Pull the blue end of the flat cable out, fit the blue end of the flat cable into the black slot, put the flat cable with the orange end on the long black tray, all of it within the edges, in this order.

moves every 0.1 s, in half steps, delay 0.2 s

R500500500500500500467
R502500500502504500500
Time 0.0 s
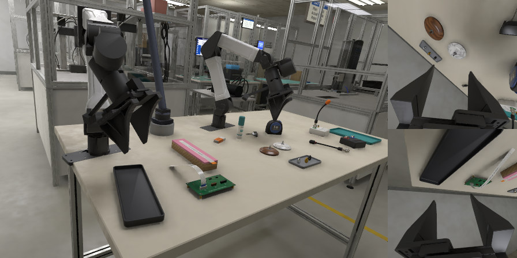C518 R474555381559577478530504595075 L590557494527582450537539584075

R504502500508510500500
R508504498516520503500
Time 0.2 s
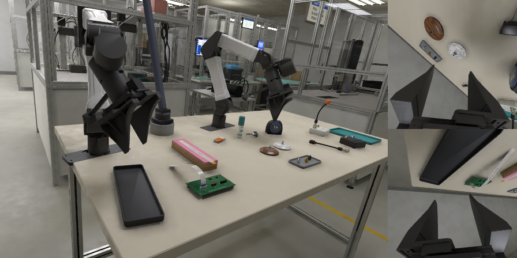C518 R474555381559577478531504595049 L590557494527582450537539584075

R516504499524530503500
R522506499530538503500
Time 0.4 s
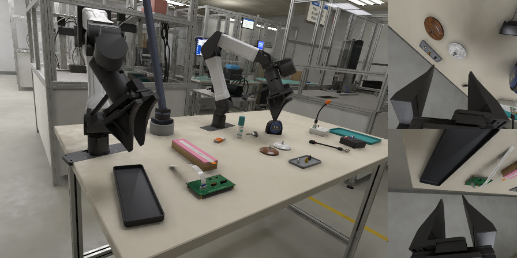C518 R474556382557579478536499593042 L590557494527582450537539584075

R522506499534544505500
R522508499536546505500
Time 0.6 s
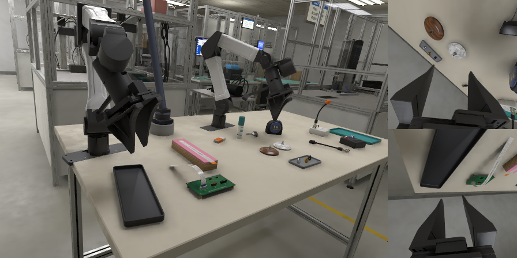C518 R476556382554581479547491588042 L590557494527582450537539584075

R524508501538548505500
R524508501538546505500
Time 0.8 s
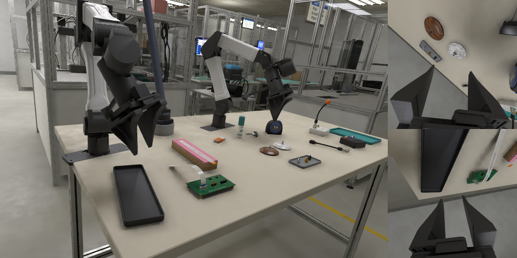C518 R478557381550585481561481577042 L590557494527582450537539584075

R524508501536546505500
R524508501536546505500
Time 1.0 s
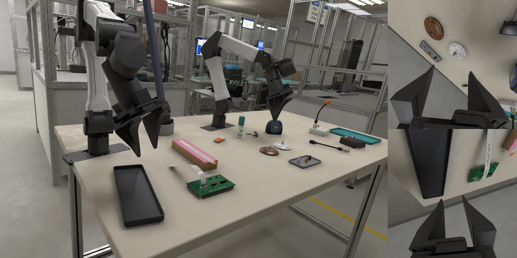C518 R481558382546588485572473564042 L590557494527582450537539584075

R524508501536546505500
R524508501538546505500
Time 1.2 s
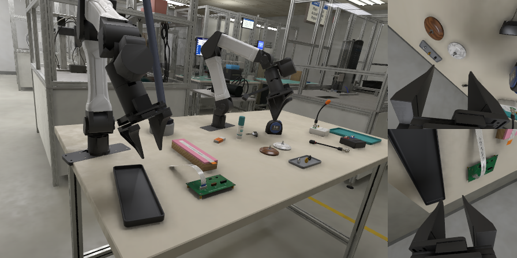C518 R483558382543590489581467548042 L590557494527582450537539584075

R522510501538546507500
R524510503538546505500
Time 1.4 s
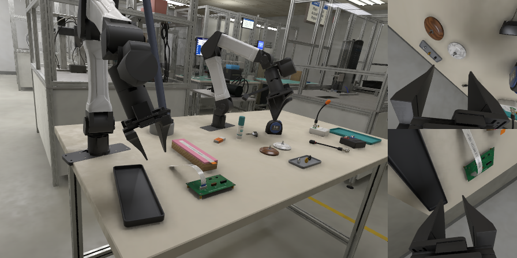C518 R485559382540591494588463530042 L590557494527582450537539584075

R526508503536546505500
R526506503536546505500
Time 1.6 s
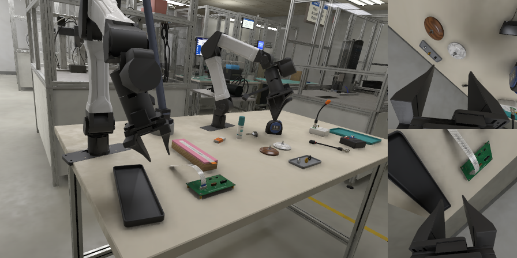C518 R487560382538593500592462511042 L590557494527582450537539584075

R526506501536546505500
R528506503538546503500
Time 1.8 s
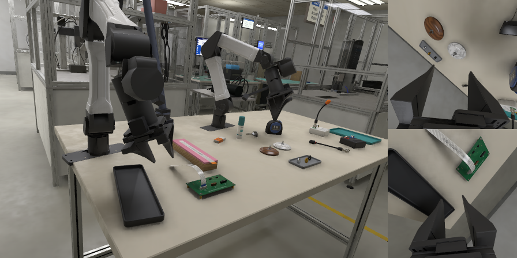C518 R490561382537593505593464492042 L591557494527582450537539584075

R526506503538546503500
R526508501538546503500
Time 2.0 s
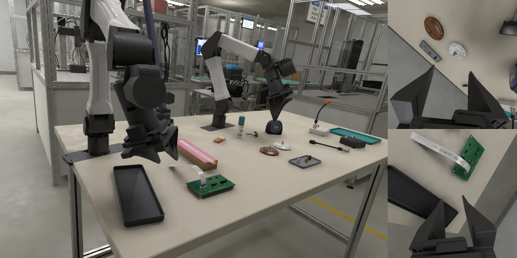C518 R492562383537592511591467473042 L590557494527582450537539584075

R530508499538546505500
R532510499538546505500
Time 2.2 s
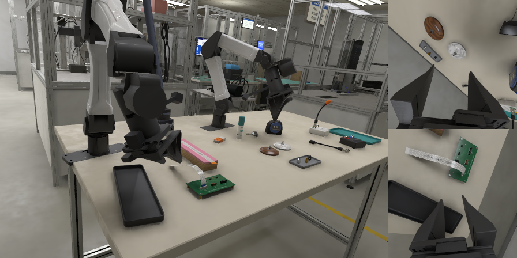C518 R495562383538591517585473455042 L590557494527582450537539584075

R530510499536546503500
R528512499536546503500
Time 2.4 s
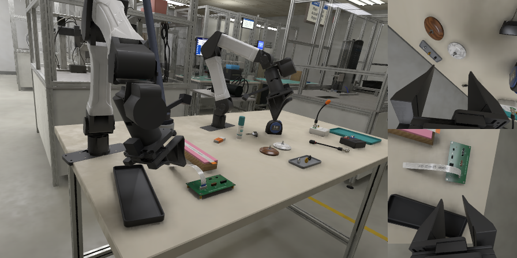C518 R498563383539589522578481440042 L590557494527582450537539584075

R526516501536544503500
R526520501528534503500
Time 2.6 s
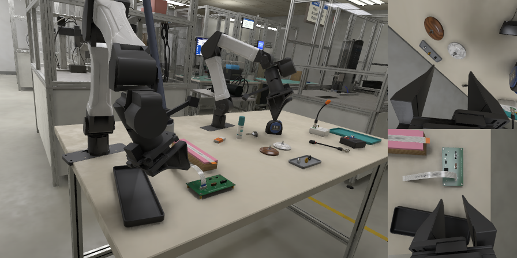C518 R501564383542587526567489427042 L591557494527582450537539584075

R526524501
R524522501
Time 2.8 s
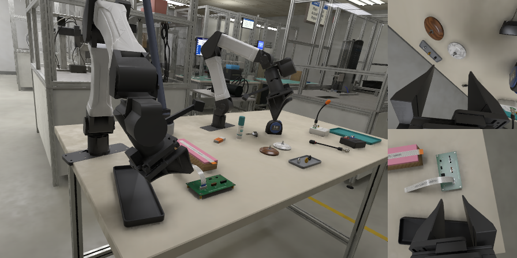C518 R503566383545584530557498418042 L590557494527582450537539584075

R520520503
R512514502
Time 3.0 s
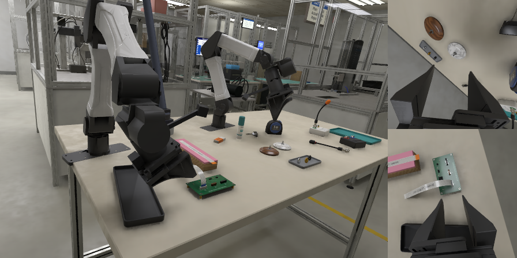C518 R506568383545584530556499417042 L590557494527582450537539584075

hold
hold
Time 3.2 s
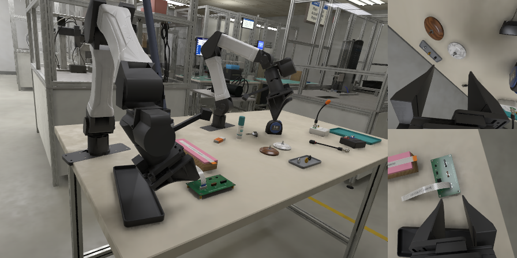C518 R507569383545584530556499417042 L591557494527582450537539584075

R504504504
R508508506
R512512508502498500500
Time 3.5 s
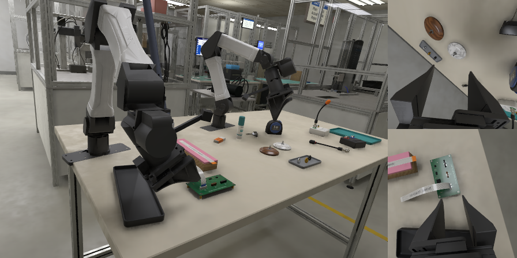C518 R507569383545584530556499417042 L590557494527582450537539584075

R518514513502496500500
R521516517502496500500
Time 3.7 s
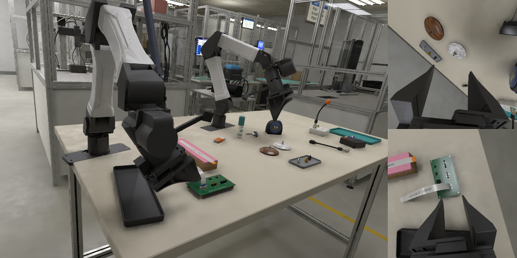C518 R508569383545584530556499417042 L590557494527582450537539584075

R525518517502496498500
R527518517500494498500
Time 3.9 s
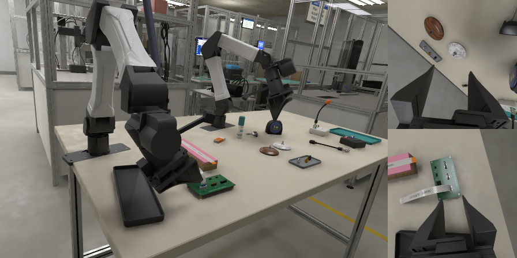C518 R510571384545584531557499418042 L590557494527582450537539584075

R525520517500494500500
R521518517502496500500
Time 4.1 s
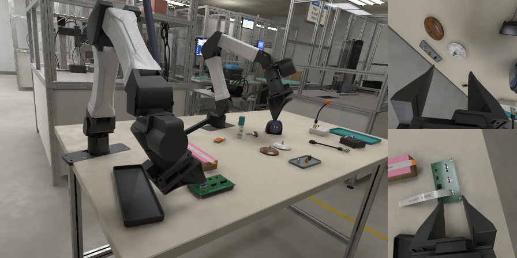C518 R512572386545584531559499419042 L590557494527582450537539584075

R514518510
R508518506502498502500
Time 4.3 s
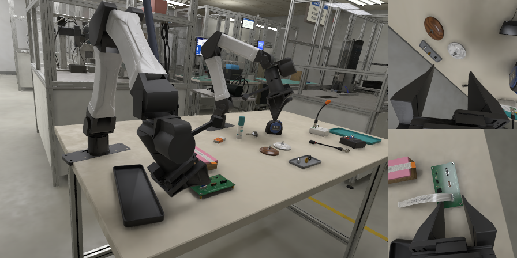C518 R515574387544584532560499420042 L590557494527582450537539584075

R504516504
R502512502502500502500
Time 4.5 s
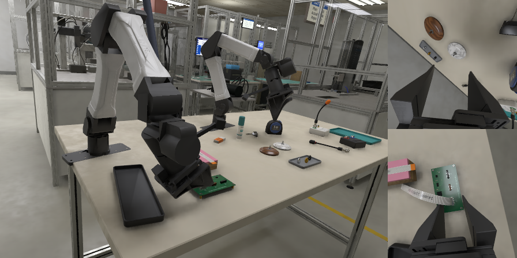C518 R516575388544583533561499421042 L591557494527582450537539584075

hold
hold
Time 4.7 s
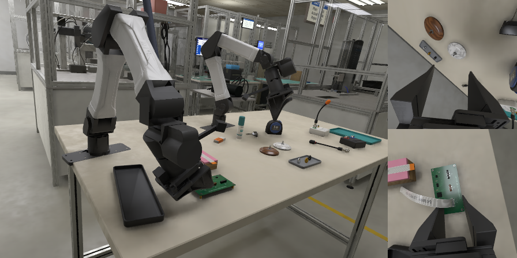C518 R516576389543584534561500421042 L590557494527582450537539584075

hold
hold
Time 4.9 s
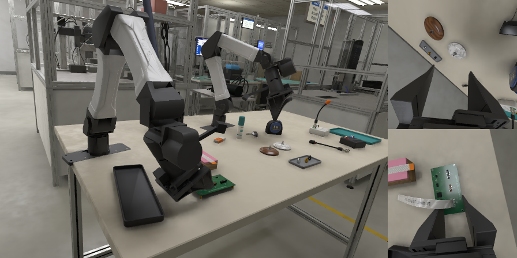C518 R516576388543584534561501421042 L590557494527582450537539584075

hold
R500504500502500500464
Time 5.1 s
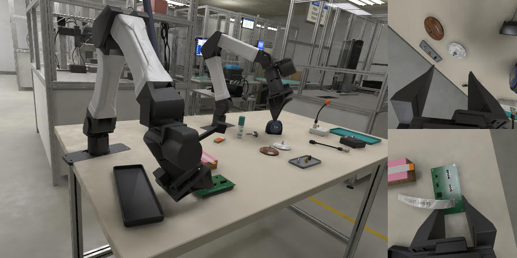C518 R516576389543584534561500421042 L590557494527582450537539584075

R498506500
R498506502502500502500
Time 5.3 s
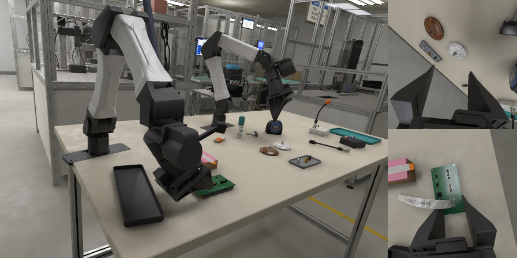C518 R516576388543584534561500421038 L590557494527582450537539584075

R496504500502502502500
hold
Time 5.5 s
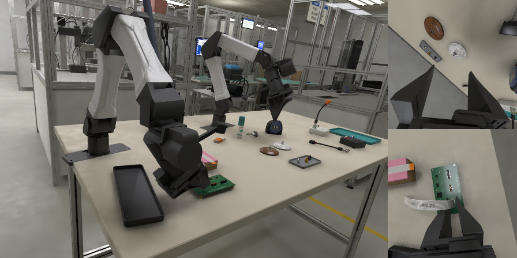C518 R516577388543583534561501421002 L591557494527582450537539584075

hold
hold
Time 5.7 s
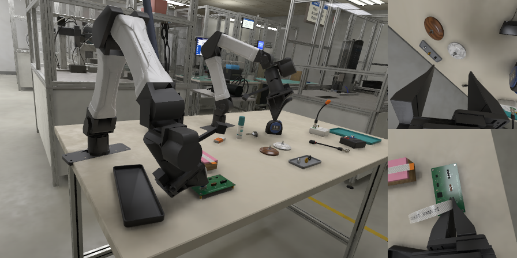C518 R515577388543583534560501420002 L590557494527582450537539584075

hold
hold
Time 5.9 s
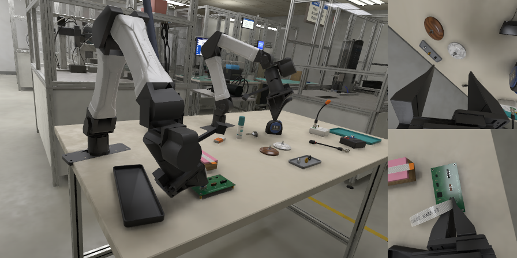C518 R515577388543583534560501420002 L590557494527582450537539584075

R498506500
hold
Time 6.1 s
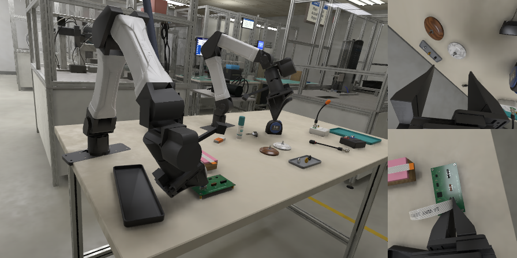C518 R515577388543583534560501420002 L590557494527582450537539584075

hold
R498504500
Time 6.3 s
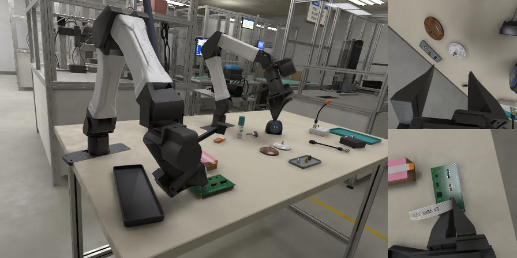C518 R515577388543583534561501420002 L590557494527582450537539584075

hold
hold
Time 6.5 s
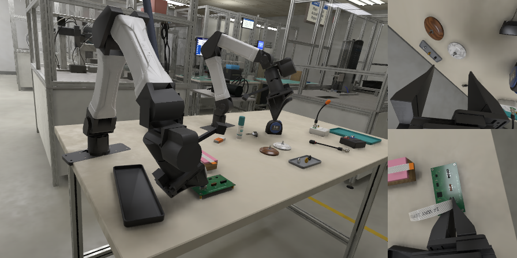C518 R515577388543583534561501420002 L590557494527582450537539584075

R498504500502500502495
hold
